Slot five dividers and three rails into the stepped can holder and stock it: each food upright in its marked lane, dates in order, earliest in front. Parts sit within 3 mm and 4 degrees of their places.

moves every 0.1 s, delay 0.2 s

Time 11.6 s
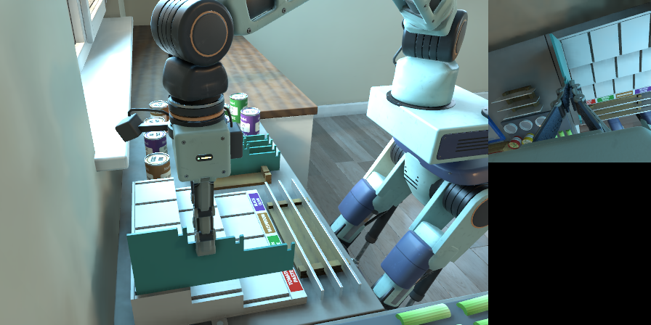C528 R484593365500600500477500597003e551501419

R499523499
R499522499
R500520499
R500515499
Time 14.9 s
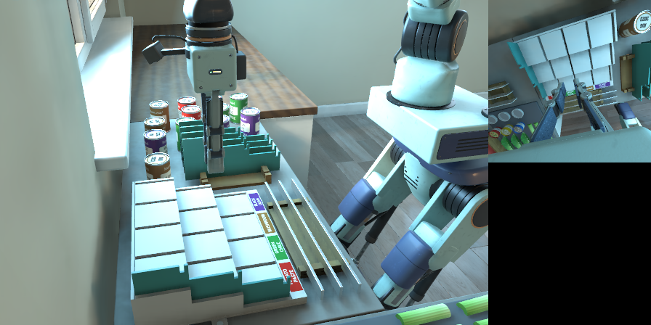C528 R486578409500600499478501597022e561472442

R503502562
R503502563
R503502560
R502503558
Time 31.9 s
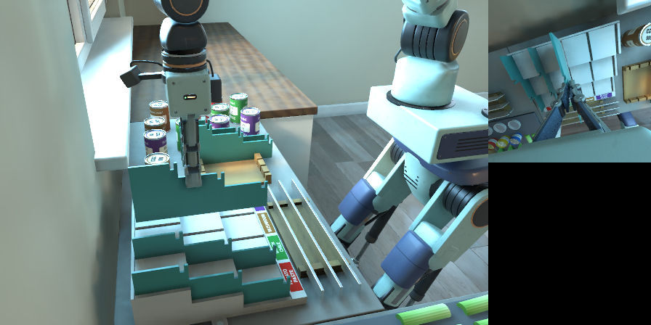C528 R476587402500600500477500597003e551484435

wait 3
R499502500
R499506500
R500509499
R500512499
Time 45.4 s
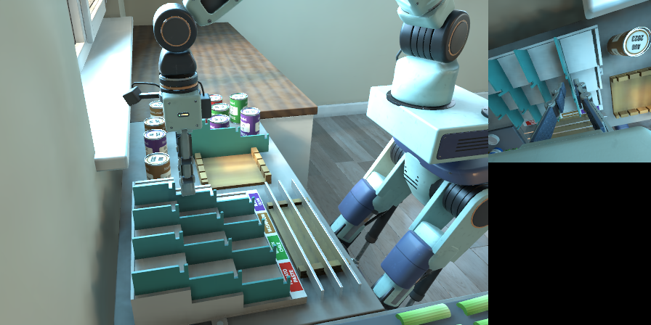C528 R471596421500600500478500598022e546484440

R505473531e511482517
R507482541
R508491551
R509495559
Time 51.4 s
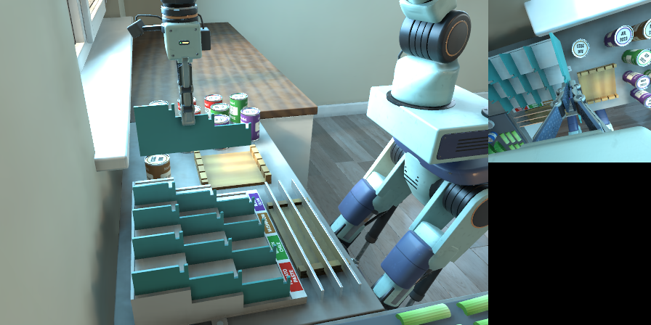C528 R469579443500600501478499598003e549476451

R498515496
R499510499
hold
hold
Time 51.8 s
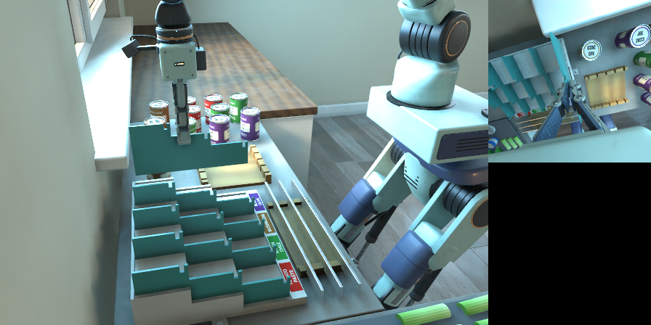C528 R467586439500600500478500598003e547479449

hold
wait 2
R500503500
R500506500
R500509500
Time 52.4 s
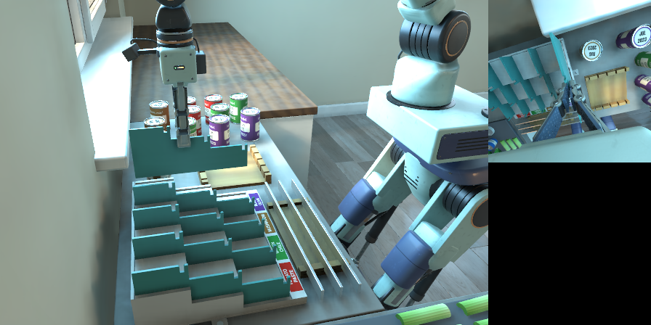C528 R467587439500600500478500598003e546479449

R500512500
R500517500e495507495
R499521500e494509494
R499524499e492510495
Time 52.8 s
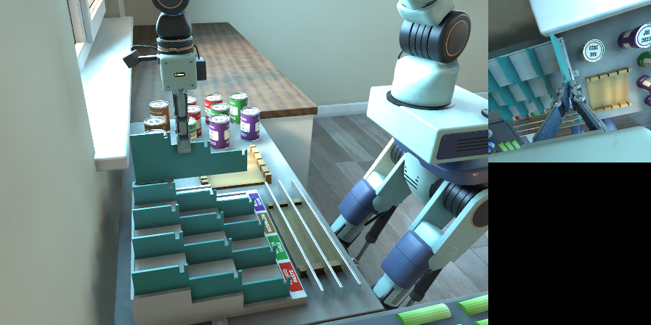C528 R467592439500600500478500598003e545481448

R498524499e491510497
R499522499e492509498
R500520499e493508498
R500514499e495506498
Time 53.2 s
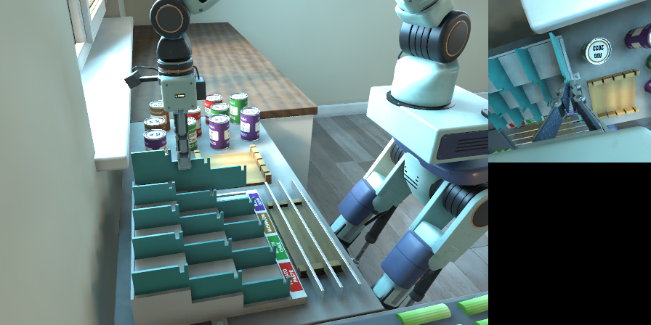C528 R467602439500600501478499598003e541486446

R500509499499500500500e497504499
hold
R500501499
hold
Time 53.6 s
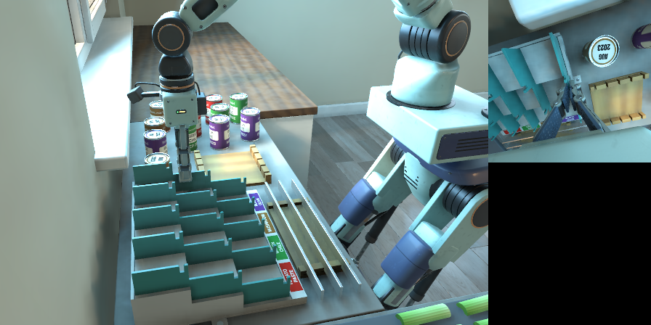C528 R467608439500600500478500598003e539487445

hold
hold
R500500499500500500516
hold
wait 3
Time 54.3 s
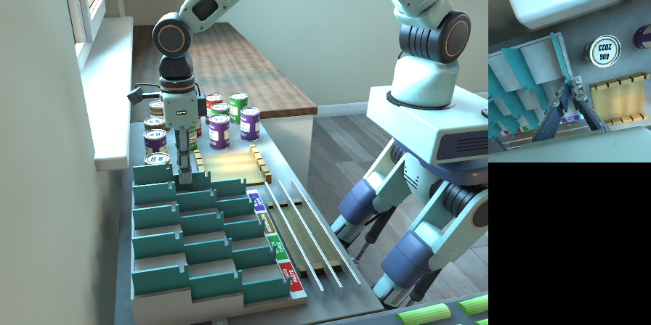C528 R467608439500600500478500598014e540487445

hold
R500499500
hold
hold
hold
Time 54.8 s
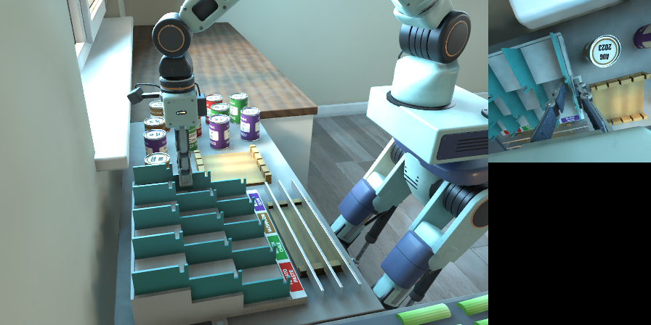C528 R467607439500600500478500598022e540487445

R500495500
R500488500
R502479499
R505474498500499500500
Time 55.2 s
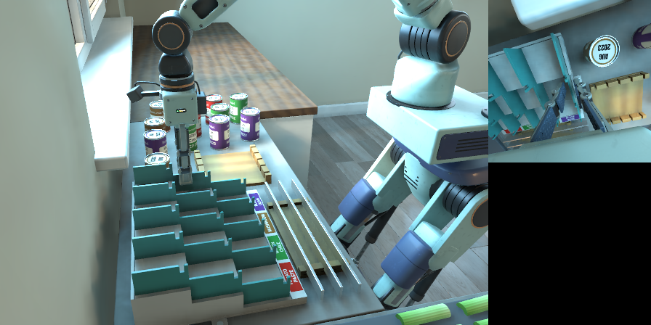C528 R467605439500600500478500598022e541486446

R511477494500496500500
R519485489500491500500
R528495482500480500500
R535500479500470500500
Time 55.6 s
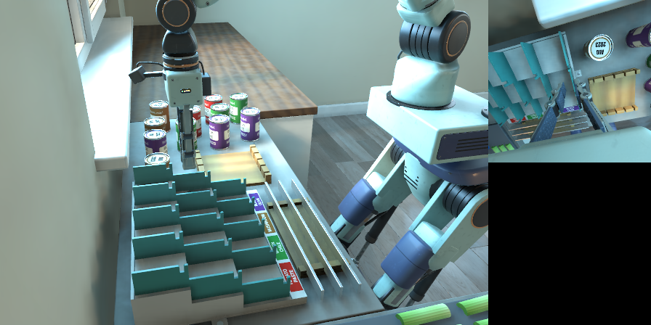C528 R470596437499600500474500596022e545481447

R537502476500466500500
R538503476500464499500
R539503475500463499500
R539503476500464500500
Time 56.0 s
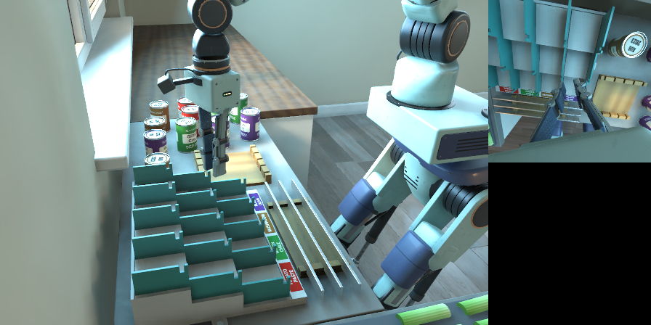C528 R488596427499600500429500571022e555473448

R539503477500465500500
R539503477500465500500
R538503477500465499500
R537505477501465499500
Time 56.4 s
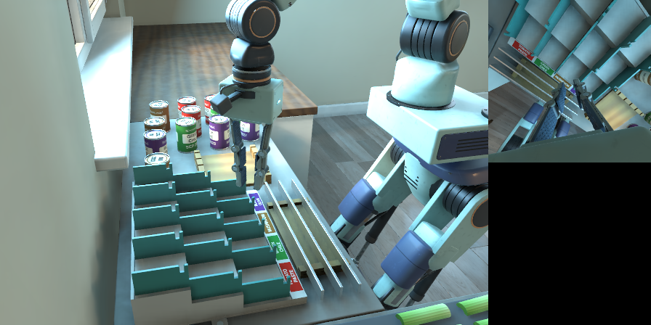C528 R505598416499600499403499524022e562468450

R529512481500472500500
R524519485500479500500e501503489
R515522491500489499500
R508521494
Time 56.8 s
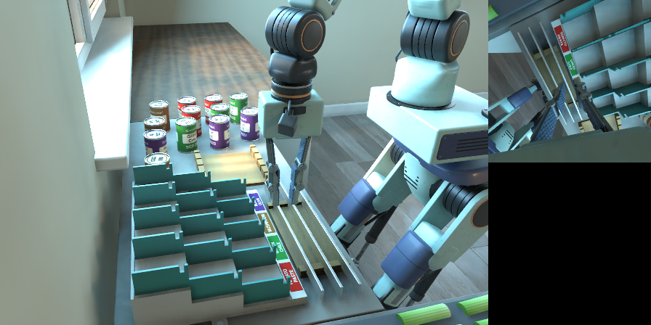C528 R517602409499600500401499484022e565468449

R503516498
R501509500
R500505500
hold
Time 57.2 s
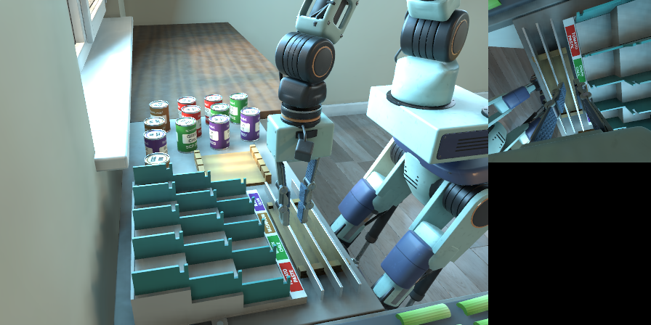C528 R521609407500600500402500478022e563471444

R500500500
hold
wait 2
R501505499
R502511498
